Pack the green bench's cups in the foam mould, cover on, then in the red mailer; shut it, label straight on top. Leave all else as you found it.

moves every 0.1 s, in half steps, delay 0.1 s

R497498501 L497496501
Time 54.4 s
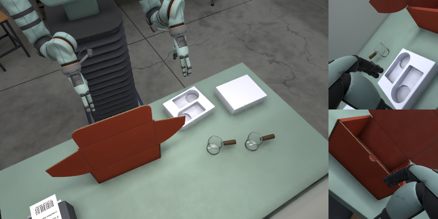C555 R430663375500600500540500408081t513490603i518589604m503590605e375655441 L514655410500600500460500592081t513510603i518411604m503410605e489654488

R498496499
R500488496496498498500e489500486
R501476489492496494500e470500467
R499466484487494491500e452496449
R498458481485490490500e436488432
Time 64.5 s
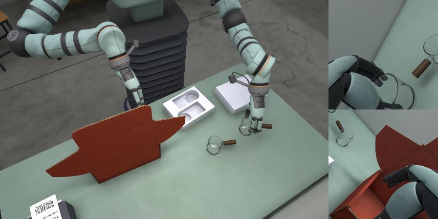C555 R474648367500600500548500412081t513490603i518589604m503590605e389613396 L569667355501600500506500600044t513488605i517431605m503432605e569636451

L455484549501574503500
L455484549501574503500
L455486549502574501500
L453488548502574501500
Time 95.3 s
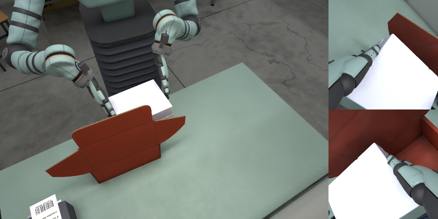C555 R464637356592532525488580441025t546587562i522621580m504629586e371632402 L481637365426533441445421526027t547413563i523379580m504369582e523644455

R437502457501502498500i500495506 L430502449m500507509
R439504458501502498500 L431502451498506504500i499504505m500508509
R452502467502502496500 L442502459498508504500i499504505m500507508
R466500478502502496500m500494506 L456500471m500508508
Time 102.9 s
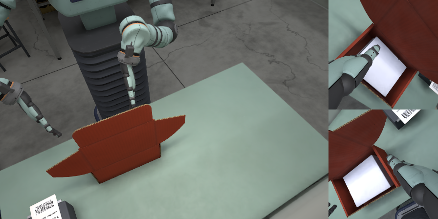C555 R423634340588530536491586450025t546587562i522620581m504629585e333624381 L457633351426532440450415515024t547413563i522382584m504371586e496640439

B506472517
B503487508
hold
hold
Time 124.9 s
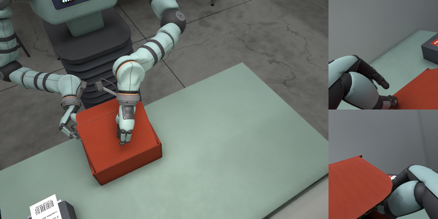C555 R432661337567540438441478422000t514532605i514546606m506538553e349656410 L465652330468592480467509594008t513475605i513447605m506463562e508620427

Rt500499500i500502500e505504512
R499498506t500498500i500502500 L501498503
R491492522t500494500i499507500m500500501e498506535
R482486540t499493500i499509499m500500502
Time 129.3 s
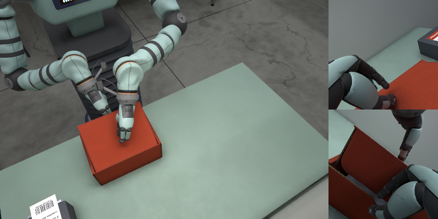C555 R452665361523597499542489410007t513525605i513554606m505536562e363654395 L464657335467592480467509594005t513472603i513447605m506463562e508624430

R490496520498502499500 L494512508t499513502
R489496526493502496500 L494512508t499513502
R483494538486504493500e469506522 L495514509t499512502
R478492547480504490500m500500499 L496518507
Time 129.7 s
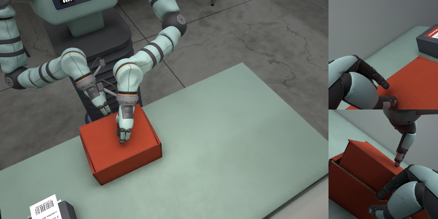C555 R449665366525597495541485410007t513525605i513554606m505537563e359655400 L463660335467592480467509594009t512476604i513447605m506463562e508625431

R485494533486502493500 L496522507
R494496512 L497526505t499506501
L501526503
L502522501t500503500
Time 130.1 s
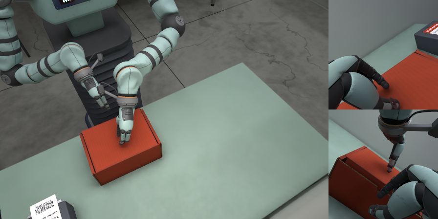C555 R447664371529595487539476411007t513525605i513553606m505537562e356655402 L463665336467592480467509594014t512481606i513447605m506463562e507627432

R502498501 L499514502t499501500
Lt499499500
Lt498498500
Lt498498499
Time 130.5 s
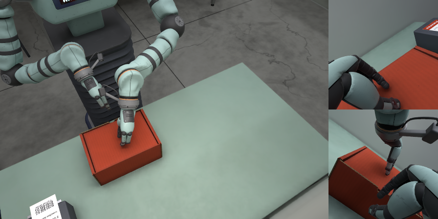C555 R447664371529595487539476411007t513525605i513553606m505537562e356655402 L463666337467592480467508594013t514480605i513447605m506463562e506628432

Lt498497499
hold
Lt498495499
R499498497
Lt497494499
Lt497493499
Lt497492499
hold
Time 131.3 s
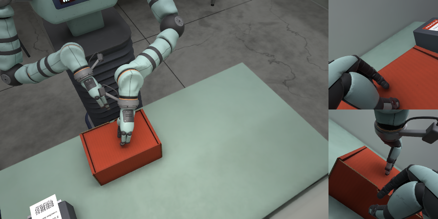C555 R447664371529595487539476411007t513525605i513553606m505537562e356655402 L462666337467592481467508594011t513478605i513447605m506463562e506628432

R488496492498500499500t500495500i500505500 L501502498t498492499
R469490482494502499500 L501490498
R447484468487502498500 L506476501500498500500t497500499i500495500
R429480459482500495500e411464477 L514464507502498501500t500506500
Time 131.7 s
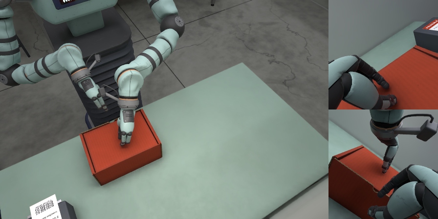C555 R442663367529594484538473411013t513522605i513557606m505537562e348653401 L463665336467592481467508594004t511471604i513446605m506463562e507627432

R421484453480500494500e399450473 L524462514504496502500t501508500
R426492442478502495500e408444478 L537468521507492504500t502506501
R438500432476502494500e425446484 L548470524509492505500
R447510428476502494500e440452490 L551472524509492505500
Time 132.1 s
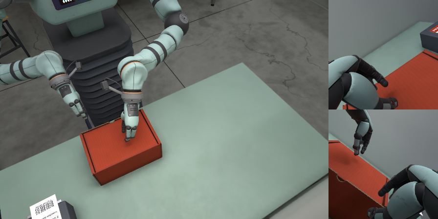C555 R426660355533589469536458417014t513521605i513558606m505537562e328642396 L469658339466593483462503593014t512479604i513442605m506463562e513625434

R453516425473502495500e455464495 L551474524510492503500
R458520420471502494500e470476501 L551474524512492504500
R461524417472502493500 L540478518507492504500
R462526416472502493500 L517486511504496502500
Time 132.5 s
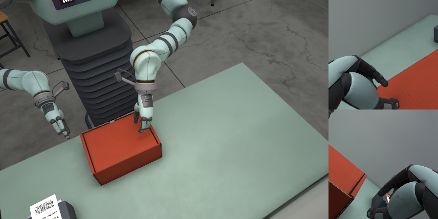C555 R416664336536580452533441426014t513521605i513558606m505537562e321636396 L480653344464593487457496590015t513480605i513442605m506463562e520622437

R465528415472502493500
R466530413471502494500e528528507
R467532411471504494500e539532502 L502498501
R467532411474504494500e546528490
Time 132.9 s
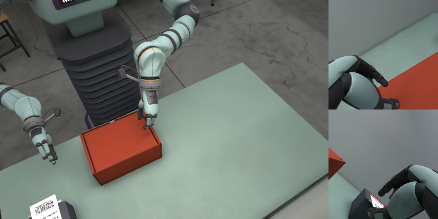C555 R408671316539566436530425440014t513521605i513558606m505537562e326641398 L481652345464593488456495590015t513480605i513442605m506463562e520621437

R472528423476502494500e540512469
R479522440480502494500
R488510462487502495500
R496500487494500499500
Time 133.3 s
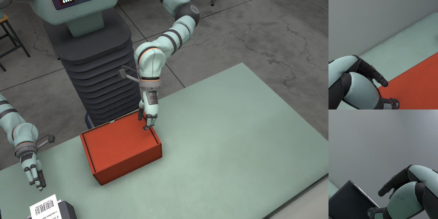C555 R402677300540554426526416452014t513521605i513558606m505537562e333642391 L481652344464593488456494590015t513480605i513442605m506463562e520621437

R500496500
hold
R501496503
R506496496t500506500i500494500
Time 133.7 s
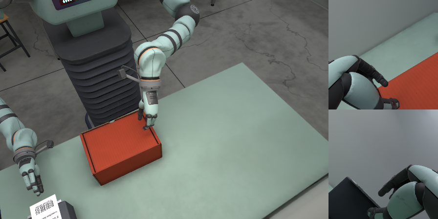C555 R402677299541553425526415454014t513521605i513558606m505537562e333642390 L481652344464593488456495590015t513480605i513442605m506463562e520621437

R514496485
R518496478t500506500i500494500
R517496475t500505500i501493500
R514494478t500505500i501493500
